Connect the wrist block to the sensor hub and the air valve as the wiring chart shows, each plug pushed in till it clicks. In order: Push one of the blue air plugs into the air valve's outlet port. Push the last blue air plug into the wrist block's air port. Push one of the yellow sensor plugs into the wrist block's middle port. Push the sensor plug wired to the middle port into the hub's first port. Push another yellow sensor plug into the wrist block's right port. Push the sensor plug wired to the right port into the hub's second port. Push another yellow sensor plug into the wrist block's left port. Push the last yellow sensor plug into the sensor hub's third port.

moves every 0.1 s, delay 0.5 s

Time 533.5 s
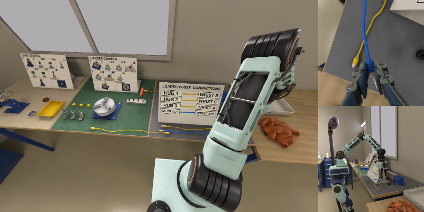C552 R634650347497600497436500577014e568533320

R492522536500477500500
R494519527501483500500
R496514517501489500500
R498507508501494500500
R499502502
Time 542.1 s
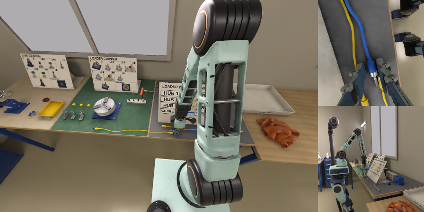C552 R528673332500600500499500400025e530517312

hold
hold
R500498500
R500491500
R500484499
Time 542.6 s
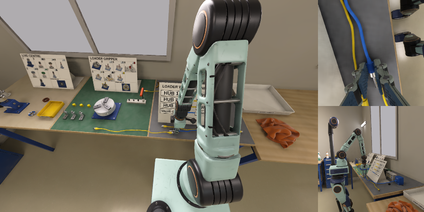C552 R528673332500600500499500400014e530517313

R500477499
R500475500
R500484501
hold
R500500501
hold
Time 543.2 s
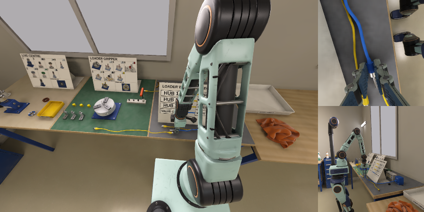C552 R528668332500600500499500400014e530512306

R500498500
R504490500500502500500
R509481501499504500500
R522476501497508500500e508490480
R534475503495513501500e511492483
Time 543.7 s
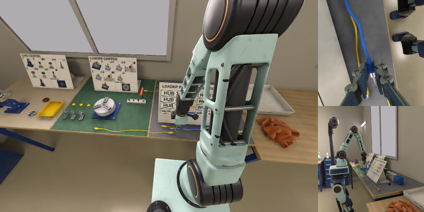C552 R528662332500600500499500400014e530510302

R540479504495516501500
R543483504495517501500
R544487504494517501500
R544489505494517501500
R544490506494517501500
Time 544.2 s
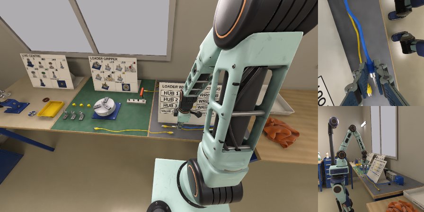C552 R535653333500600497489497401014e534505293

R543491505495516502500
R544493504495516502500
R544494504496517502500
R543494503496517503500
R544493502496517503500
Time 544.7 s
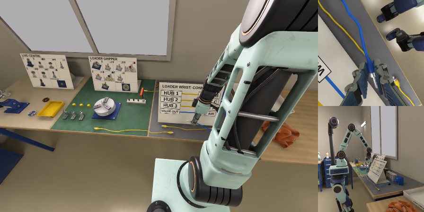C552 R559645335494599488458486410014e543506295

R544493506497517503500
R544494510497517503500
R544496515496516505500
R543499520496516506500
R539502525497516506500
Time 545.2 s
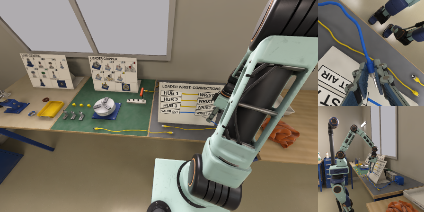C552 R583641338483597482433476430014e555513303

R534505529497516506500
R523511532498516505500
R513516536499517505500e522541517
R499521539500517504500
R488526541500516503500
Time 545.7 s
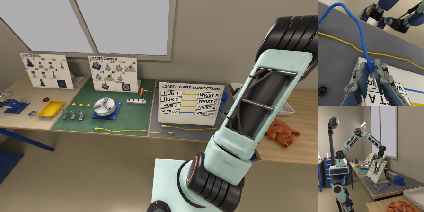C552 R607639346468593483418464456014e573529313

R479528540500515502500
R473529537501513501500
R471527532501511500500
R472523526501510500500
R478518519501507500500
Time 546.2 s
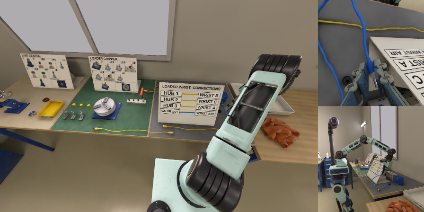C552 R615647364454589491413454485014e584550322

R484512513501504500500
R492505507
R497501502500501499500
hold
hold
